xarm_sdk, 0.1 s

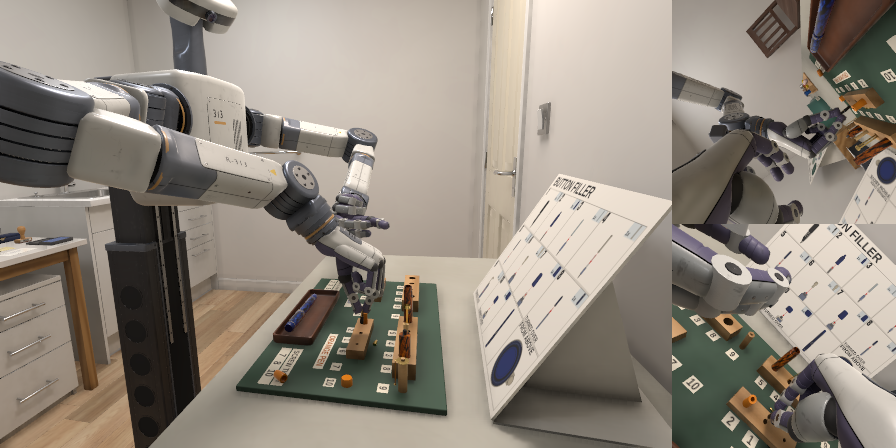R 470 -234 871, 2 0 -100, 98 18 2, 0, tips 15 41 125, 17 55 126, 6 43 69, -10 41 61, -22 40 55. L 477 -120 980, 77 -64 0, 64 77 0, 30, tips 15 -24 124, 24 -69 126, 6 -69 125, -10 -40 66, -22 -39 60. Base. Camera 570 -825 1121, -22 96 -18, 97 22 -3
right.set_servo_cartesian([470.4, -233.9, 871.0, 179.0, 0.2, 100.6])
right.set_gripper_position(0)
right.move_thumb(15.0, 41.1, 125.0)
right.move_index(16.6, 54.9, 126.1)
right.move_middle(6.2, 43.4, 68.8)
right.move_ring(-9.5, 40.8, 61.5)
right.move_little(-21.6, 40.2, 55.3)
left.set_servo_cartesian([477.5, -120.0, 980.3, 58.8, 89.8, 18.7])
left.set_gripper_position(264)
left.move_thumb(15.4, -24.3, 124.4)
left.move_index(23.9, -69.1, 125.5)
left.move_middle(6.1, -69.2, 124.9)
left.move_ring(-10.0, -40.3, 65.8)
left.move_little(-21.5, -38.7, 59.6)
base.move(0.0, 0.0, 0.0)

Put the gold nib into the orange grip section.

right.set_servo_cartesian([469.4, -221.2, 886.0, 177.0, 0.2, 119.6])
right.move_thumb(16.0, 47.5, 123.1)
right.move_index(17.4, 48.5, 124.2)
right.move_middle(6.2, 43.4, 69.3)
right.move_ring(-9.6, 40.4, 61.5)
right.move_little(-21.4, 40.2, 55.2)
left.set_servo_cartesian([477.4, -120.1, 980.3, 64.6, 89.8, 24.6])
left.set_gripper_position(265)
left.move_thumb(15.5, -24.0, 124.2)
left.move_index(23.9, -69.5, 125.4)
left.move_ring(-10.1, -39.7, 65.4)
left.move_little(-21.3, -38.7, 59.6)
base.move(0.0, -0.2, 0.0)
